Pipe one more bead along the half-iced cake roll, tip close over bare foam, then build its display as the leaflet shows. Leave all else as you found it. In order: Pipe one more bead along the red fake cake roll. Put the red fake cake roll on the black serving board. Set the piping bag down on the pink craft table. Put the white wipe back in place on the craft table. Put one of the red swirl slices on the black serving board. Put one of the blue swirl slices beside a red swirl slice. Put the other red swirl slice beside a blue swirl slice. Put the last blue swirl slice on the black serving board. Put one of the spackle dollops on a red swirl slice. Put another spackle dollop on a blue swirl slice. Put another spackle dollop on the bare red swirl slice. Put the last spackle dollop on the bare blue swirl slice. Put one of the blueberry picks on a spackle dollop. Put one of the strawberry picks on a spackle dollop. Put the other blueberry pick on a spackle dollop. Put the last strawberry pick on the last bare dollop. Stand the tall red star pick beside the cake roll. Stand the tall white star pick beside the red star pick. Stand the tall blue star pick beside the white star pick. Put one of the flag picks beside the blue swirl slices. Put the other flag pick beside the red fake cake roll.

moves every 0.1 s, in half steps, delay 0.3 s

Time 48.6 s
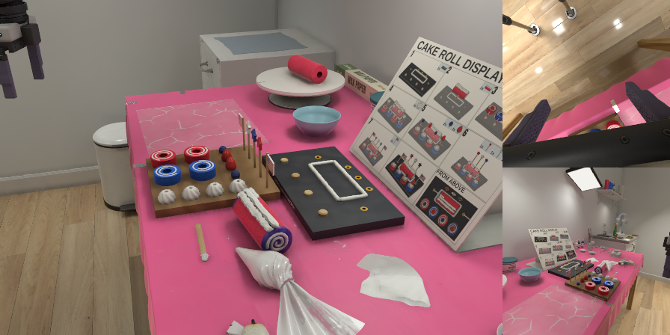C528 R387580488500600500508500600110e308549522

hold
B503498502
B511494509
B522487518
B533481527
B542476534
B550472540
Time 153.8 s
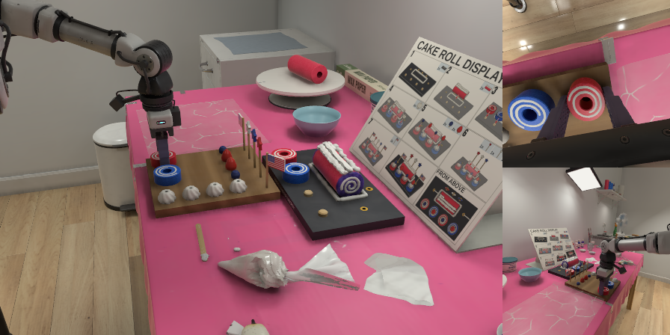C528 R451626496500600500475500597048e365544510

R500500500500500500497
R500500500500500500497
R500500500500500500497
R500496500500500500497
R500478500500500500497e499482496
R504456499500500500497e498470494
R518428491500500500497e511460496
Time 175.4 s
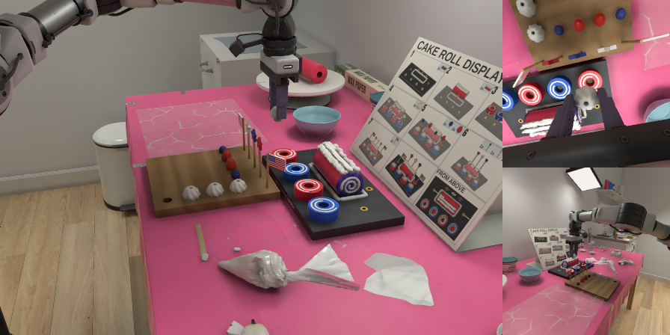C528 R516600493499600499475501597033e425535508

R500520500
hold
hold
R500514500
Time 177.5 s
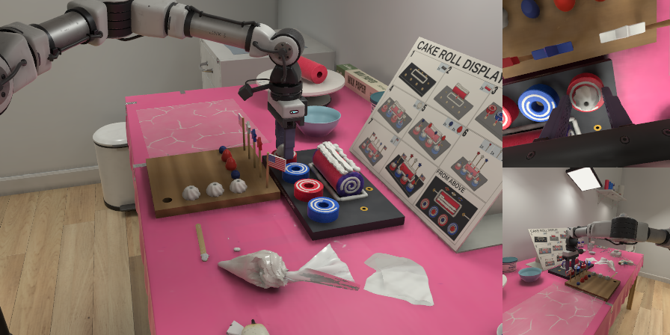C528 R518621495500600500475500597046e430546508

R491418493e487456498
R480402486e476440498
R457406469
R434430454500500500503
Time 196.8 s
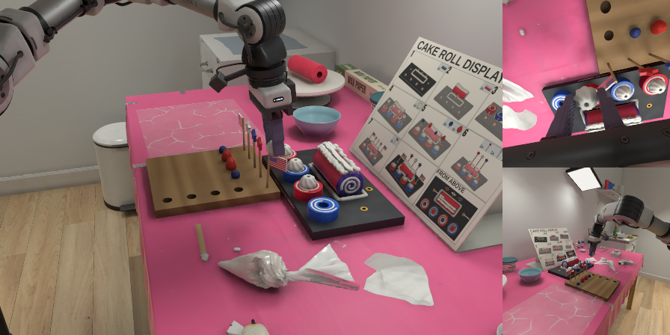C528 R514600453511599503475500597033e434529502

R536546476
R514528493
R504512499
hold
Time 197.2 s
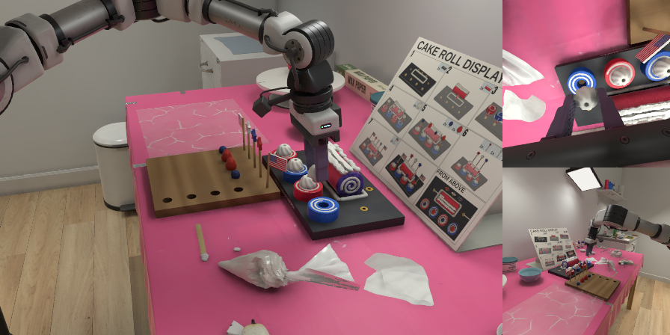C528 R531608442511599503475500597033e451535493

hold
hold
R500512500
R500526500
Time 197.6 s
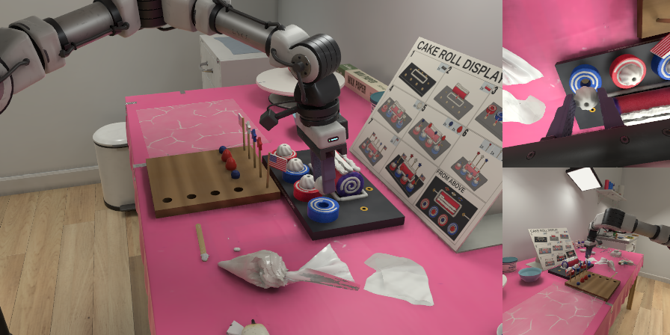C528 R532612441512599503475500597033e453538492

R500528500
R500522500e502504499
R500516500
R500518500
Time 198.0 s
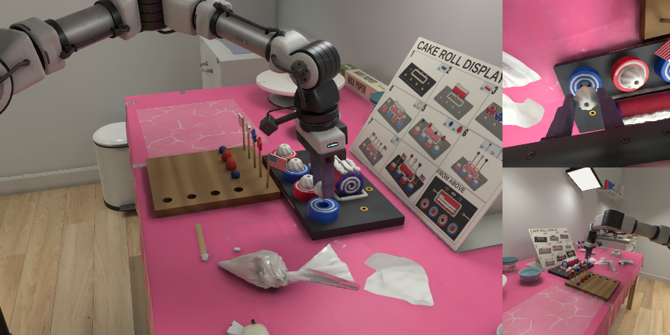C528 R532615441512599503475500597033e454539492

R500520500
R500520500
R500512500
hold
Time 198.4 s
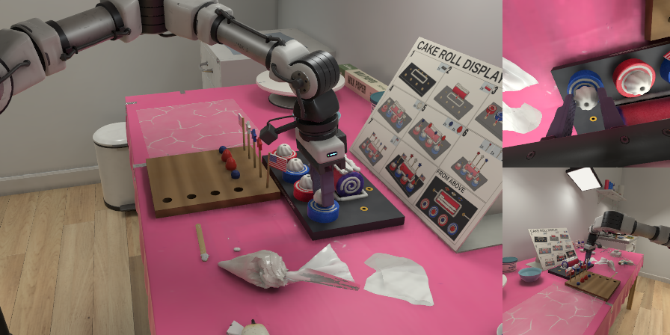C528 R532618441512599503475500597033e454541492

hold
R500502500500500500513
hold
hold
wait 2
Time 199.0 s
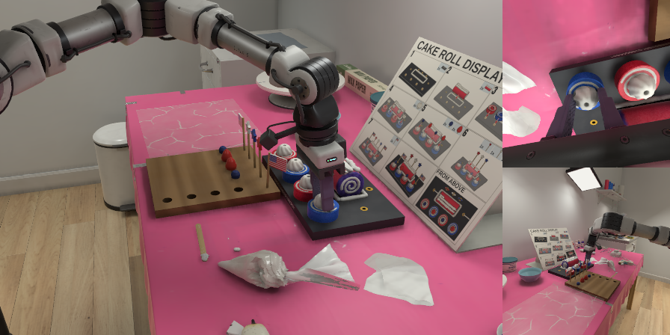C528 R532621441512599503475501597033e455542492

hold
R500488500
R500466500
R493436511e483464506
R484412525501500497500e467448514
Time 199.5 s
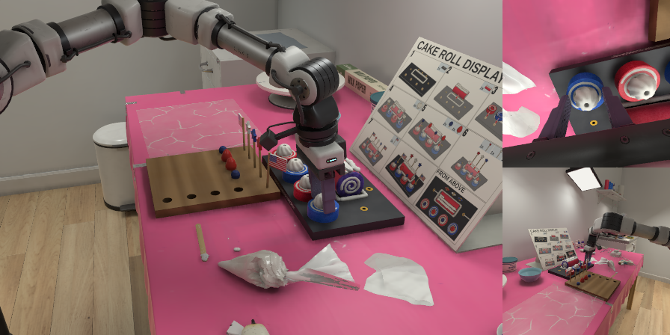C528 R532621441512599503475500597046e455542492

R468410548501500497490e444446529
R452428568e426458542
R440454588501500497500e410472552
R433476597e402484553
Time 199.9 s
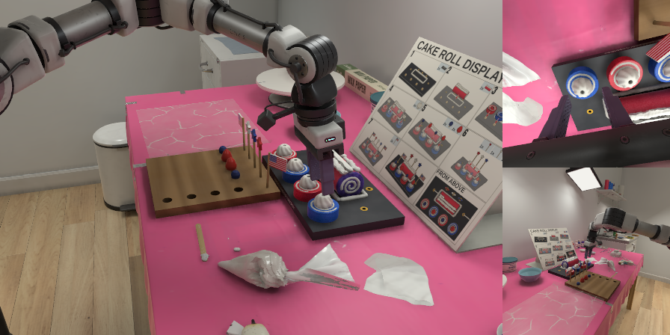C528 R531610443513599503475500597046e451536493

R429490598e399494549
R429496598499500498500e397498544
R432498599501500497500e397500537
R432498599e396500529
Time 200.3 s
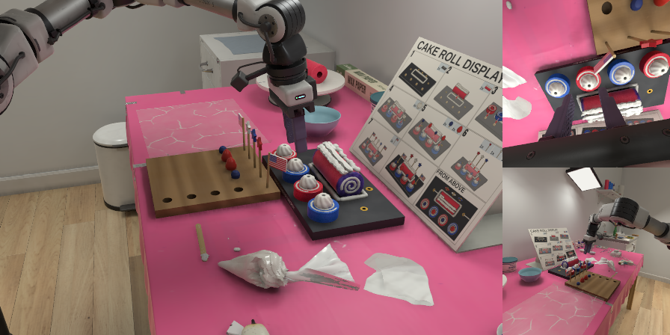C528 R520599459515599504475500597036e434529503

R430500600501500497500e397506522
R430502600e398510518
R431510597501500497500e405518513
R434524594e410522509
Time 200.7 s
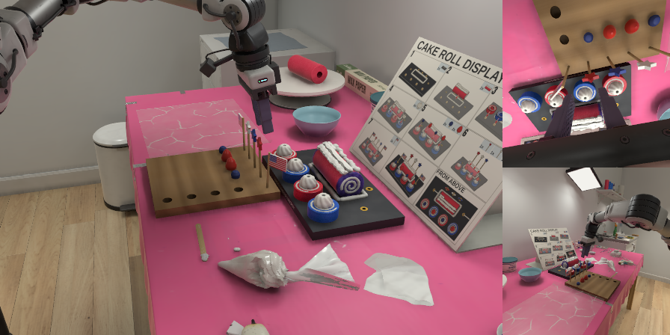C528 R505598479517599504475500597036e412529510

R441548583501498497500e424530506
R452574568e441538507
R468584546502500499500
R483572523
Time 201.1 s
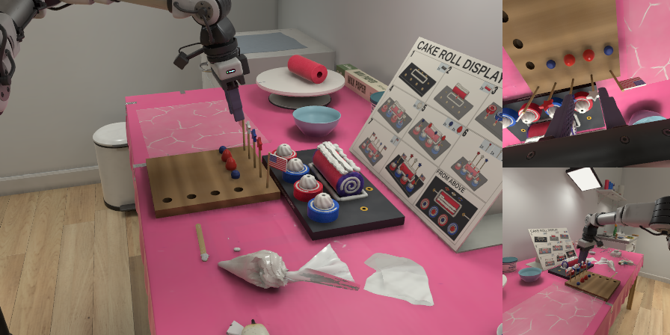C528 R491600498519598504475500597036e392532513

R495546508
R499520503
R500506500
hold
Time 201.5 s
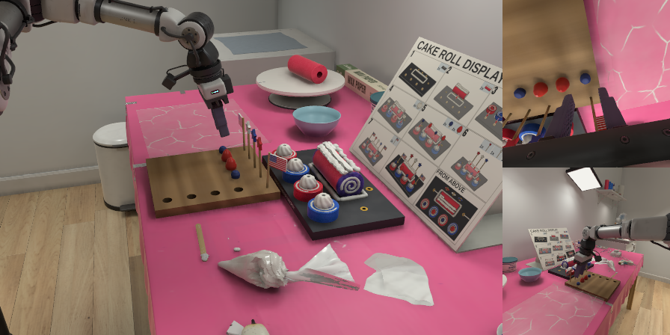C528 R484615508520598505475500597036e384541514

R500500500499500498500
hold
hold
R502512499
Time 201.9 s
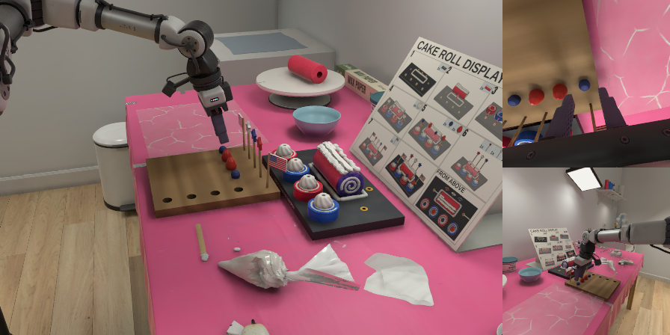C528 R484618509520598505475500597036e384542515

R501524497
R501534497
R500532500e507510502
R500528500
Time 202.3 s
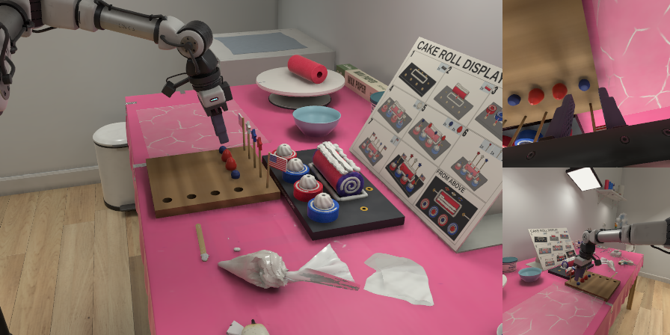C528 R484618509520598505475500597036e383543515

R500520500
hold
hold
hold
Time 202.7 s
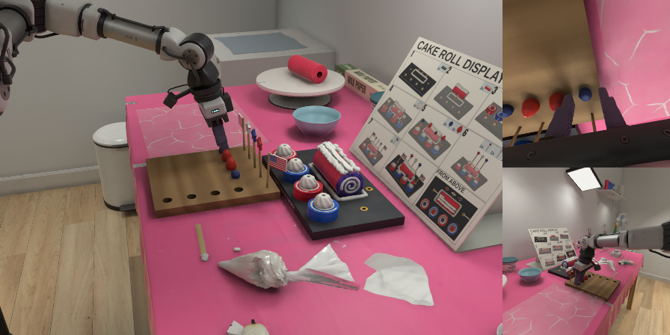C528 R484625508520598505475500597036e385545515

R500500500502500499479
hold
hold
hold
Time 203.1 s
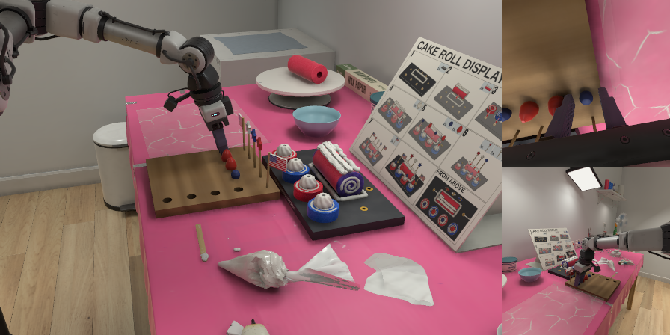C528 R484626508520598505475500597036e385546515

hold
hold
R500488500
R500468500498500501496
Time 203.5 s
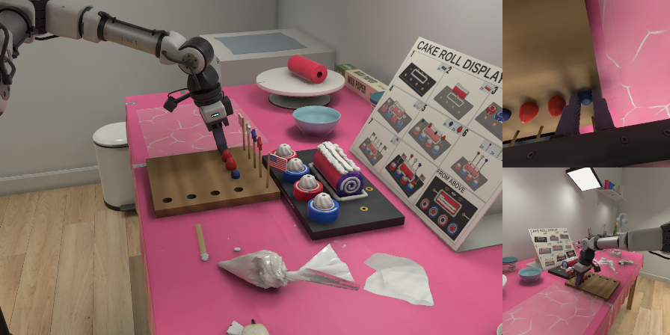C528 R484626508521598506475500597018e385546515

R502438499
R506410498e499452492
R517392494e509442490
R530390489e524444489
R550406480
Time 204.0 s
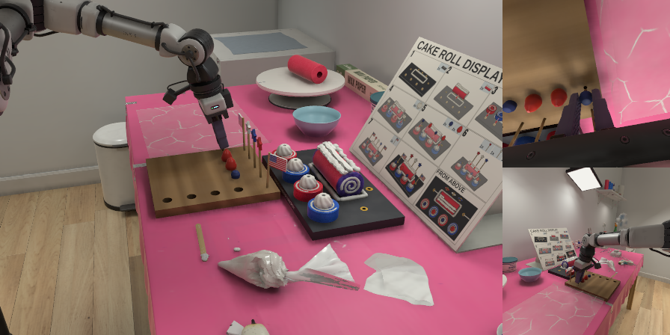C528 R484620508521598505475500597018e384544515

R572430470
R591462463
R602496459e608496493
R600526459
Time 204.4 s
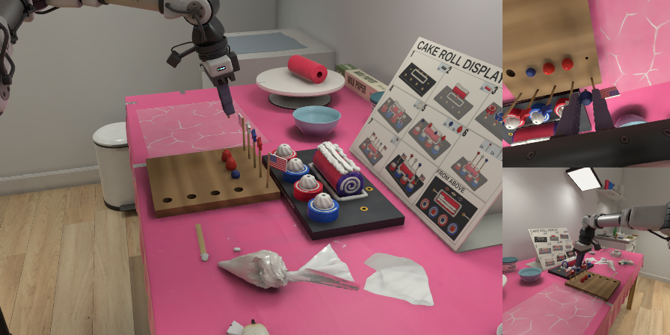C528 R490599506520598505475500597018e388533513

R589552464
R565564474
R535562485e541528496
R513544495
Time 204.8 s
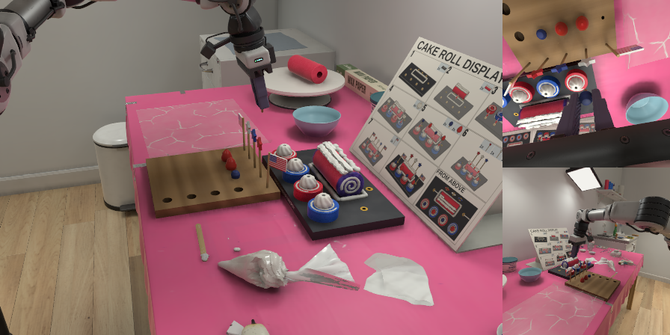C528 R509596498520598505475500597018e409532512

R502520499
hold
hold
hold
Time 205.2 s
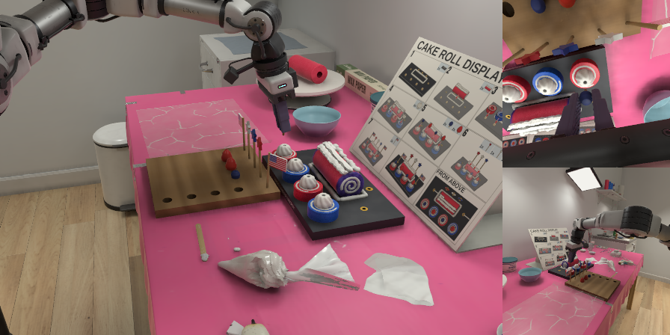C528 R518607495520598505475500597018e419538511

R503512501
R503520501
R502524499
R500518500503500501500
R500516500
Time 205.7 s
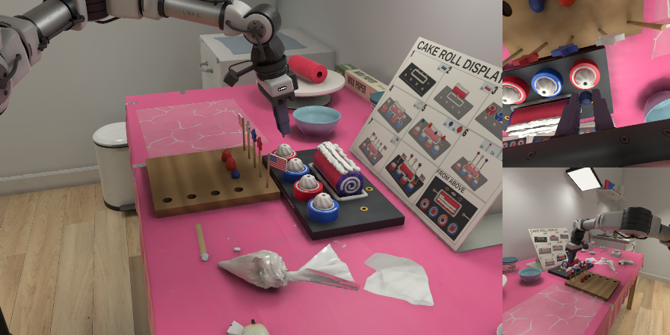C528 R518608495520598505475500597018e419538511

R500516500
R500518500
R500518500
R500514500
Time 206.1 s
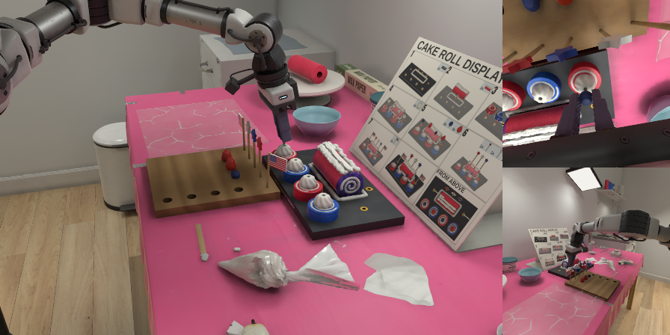C528 R519613495520598506475499597018e420541511

hold
hold
R501504502500500500514
hold
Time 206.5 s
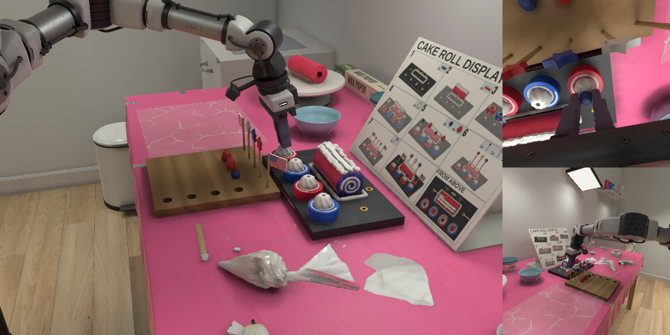C528 R519616495520598506475499597018e420542512

hold
R500502500
hold
hold
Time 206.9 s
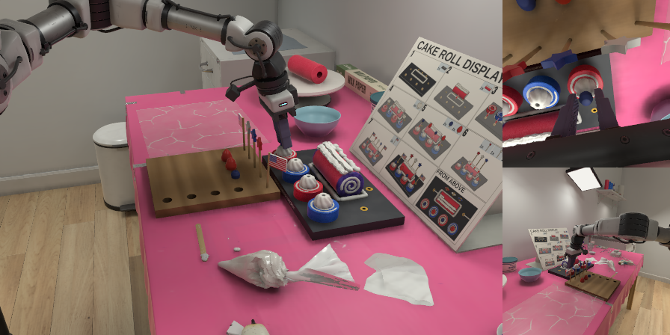C528 R519616495520598506475499597031e420543512

R500486500
R498466501e495478498
R488438502e482462498
R472416504e466454500
R444416505498500501508e442456504
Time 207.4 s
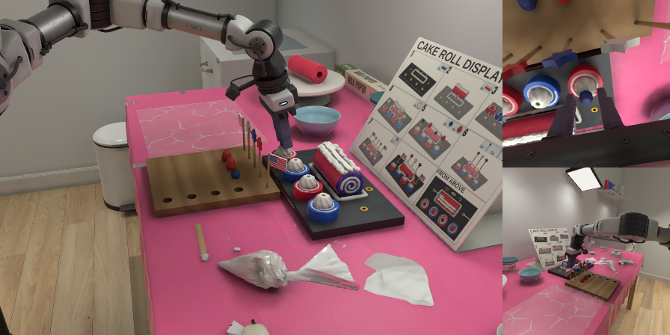C528 R519614495520598506475499597032e420542512

R416438509e414462508
R396476512e397476510
R392508514500500500500e392490507
R404544511
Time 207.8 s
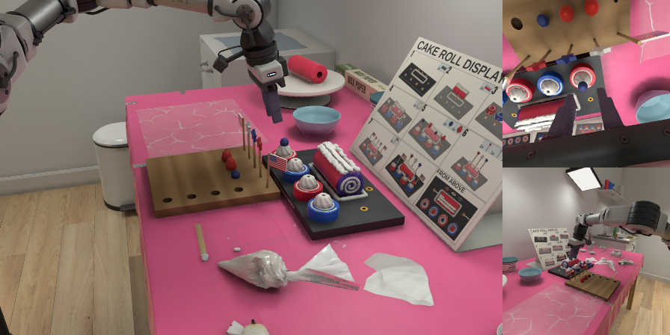C528 R511599496520598505475500597032e413534512

R429578509
R457588505
R479576501e492534507
R493548498e501516504
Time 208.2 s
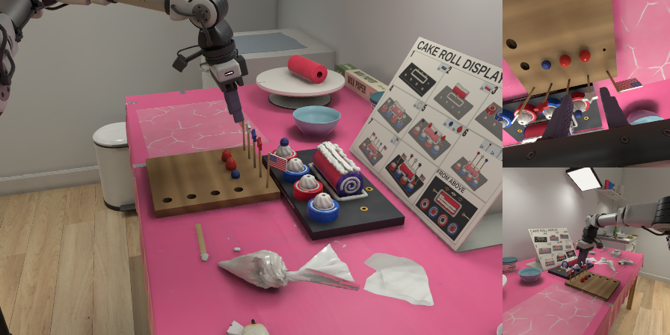C528 R493601498520598506475500597040e393532513

hold
hold
hold
R500500500
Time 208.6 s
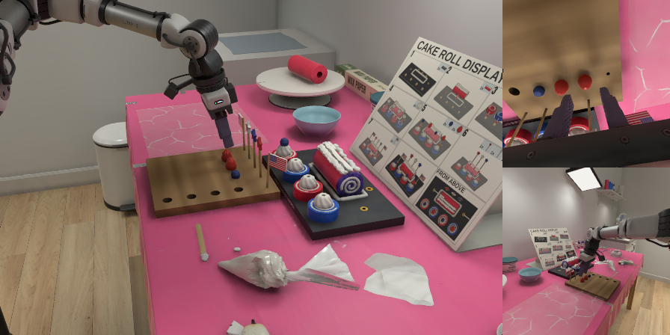C528 R487616498520598505475500597040e388538514

R500502500
R500516500
R500530500
R500538500
R501538502
R500532500
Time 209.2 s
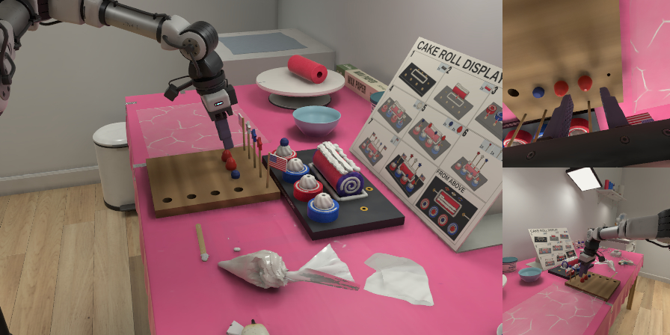C528 R487617498520598505475500597040e389539514

R500524500
R500512500
hold
hold
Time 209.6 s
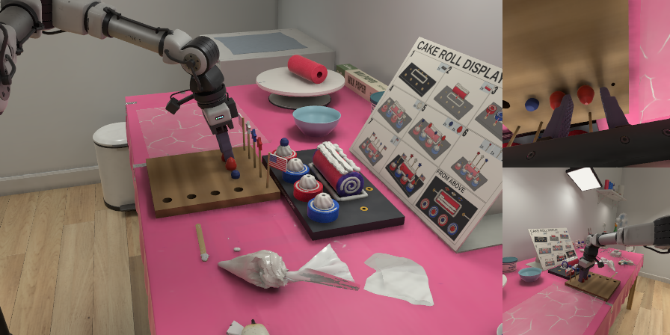C528 R487624498520598505475500597040e390544515

R498500501500500500481
hold
R500500500
hold
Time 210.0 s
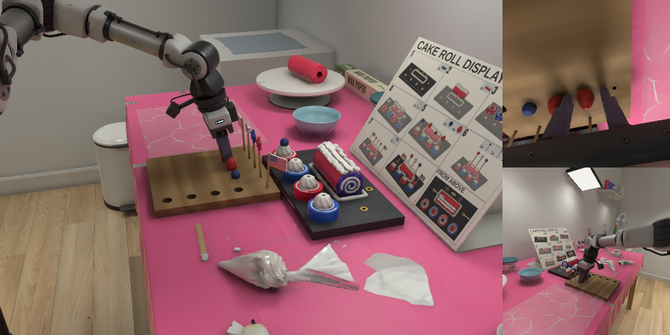C528 R487626498520598505475500597040e390545515

hold
hold
R500496500
R500482500500500500496e501486497
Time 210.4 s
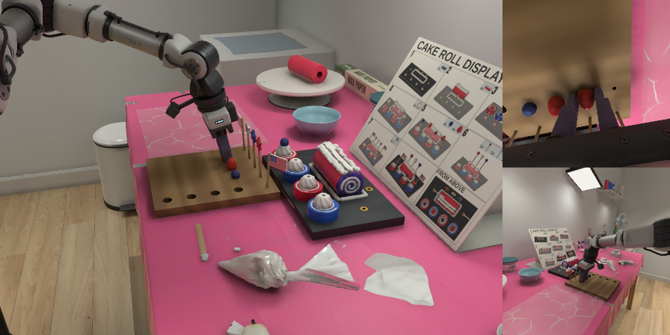C528 R487626498520598505475500597025e390545515

R500460500e496472495
R504430499e497462492
R507408495e497454491
R517398489e507450489
R530402483e522456490
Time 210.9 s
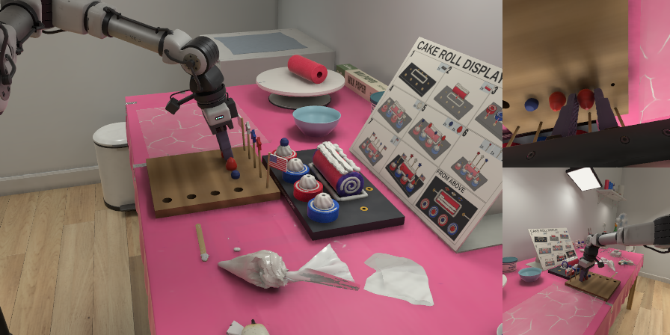C528 R487622498520598505475500597024e389542515

R549416472e545462490
R565432462e566466489
R578462452e587480488
R588486449e597492486
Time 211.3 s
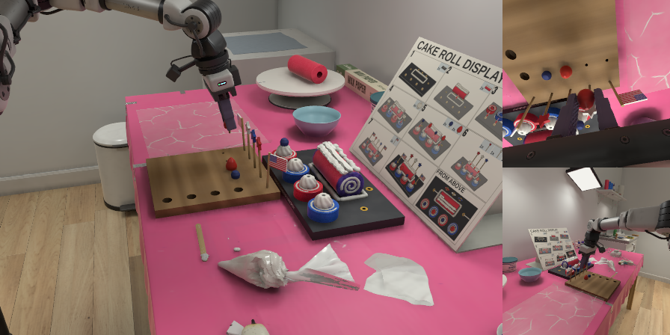C528 R490603496520598505475500597024e391533513

R591510446e601506485
R587524447e599514481
R577544453e588526483
R564558464e573532484
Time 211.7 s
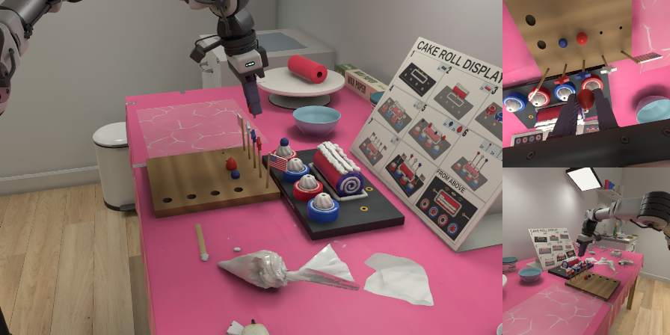C528 R505594488520598505475500597024e407528511

R541560477e548532491
R519548489e523526498
R506526498e505514502
R500510500e502502499
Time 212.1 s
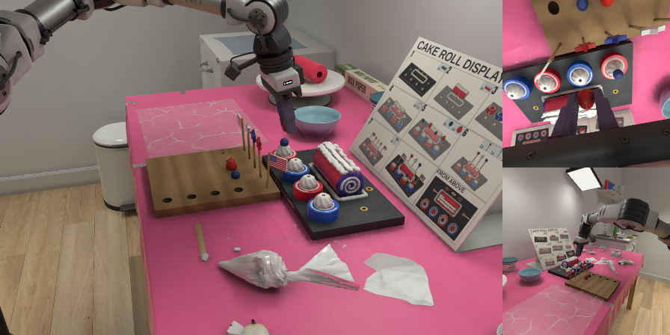C528 R521602478519598505475500597024e425532507

hold
hold
hold
R500508500
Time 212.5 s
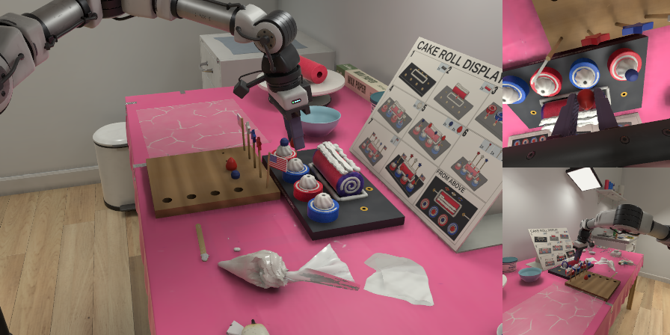C528 R523608477520598505475500597024e429536507

R500518500
R500522500
R500518500
R500516500
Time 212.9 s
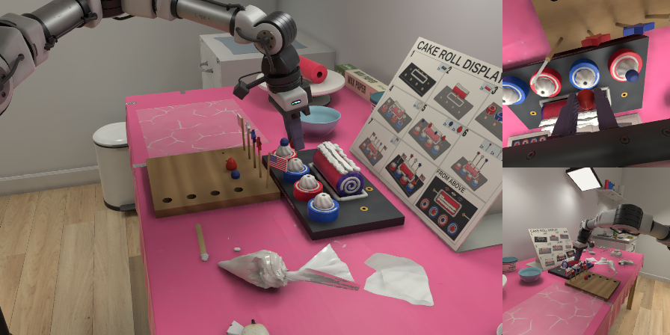C528 R523609477520598505475500597024e429536507

R500516500
R501518502
R500518500
R500512500
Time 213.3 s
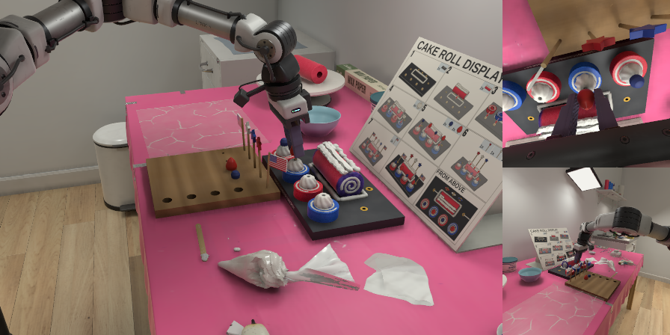C528 R523613477520598505475500597024e429538507

hold
hold
R500502500498500501514
hold
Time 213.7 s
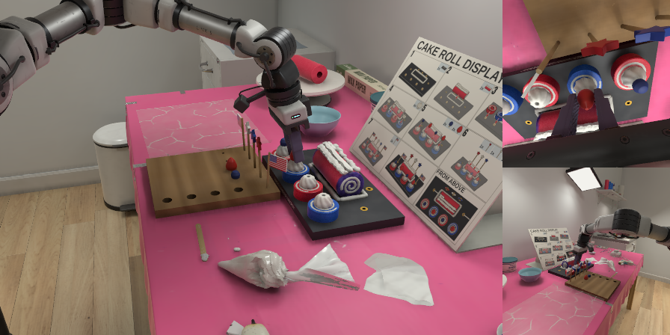C528 R523615477520598506475500597024e429540508

R500502500500500500500
hold
hold
hold
R500488500
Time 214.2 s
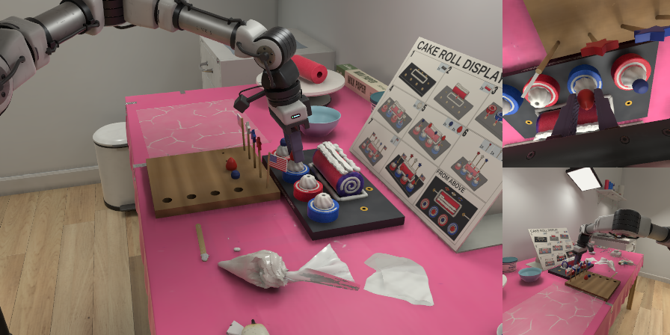C528 R523616477520598505475500597031e429540508

R500466500
R490438502e483466500
R473418501e468450501
R446422503500500500497e445450507
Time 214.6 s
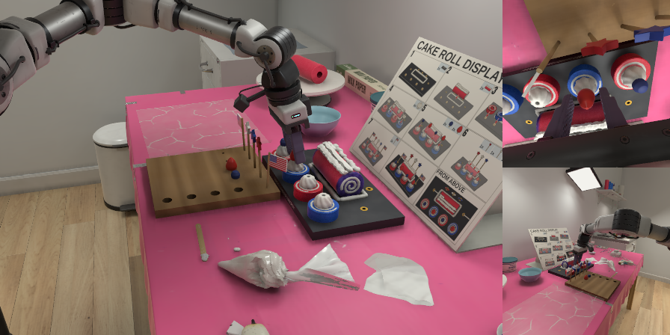C528 R523614477520598505475500597038e429540508

R418446502500500500497e420460514
R398482505e405476520
R391514503e403494520
R403550503e419508517
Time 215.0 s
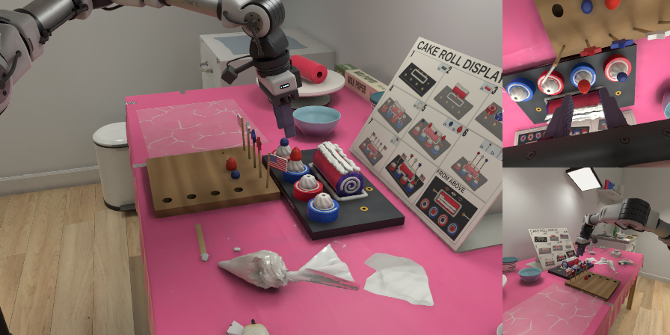C528 R516600477521598506475500597038e423531508

R429582502
R458590502
R480576499
R492548501
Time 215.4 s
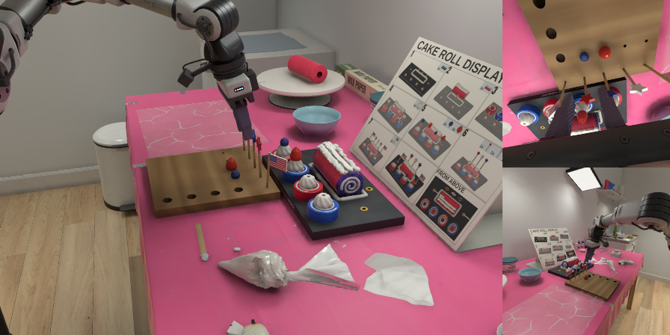C528 R498602478521598506475500597035e404529511

R498522501
hold
hold
hold
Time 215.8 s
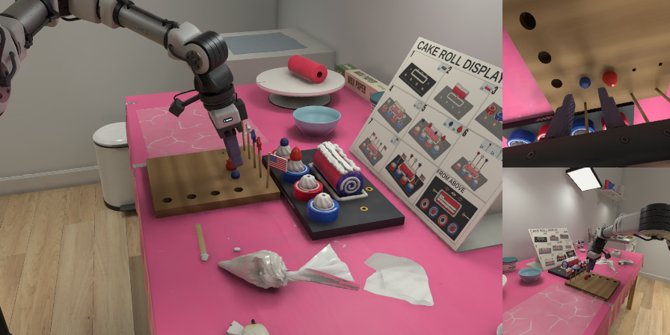C528 R492617478520598505475500597035e402536514

R500512500e503502501
R497524499e506504500
R499532498
R499532498
R500528500
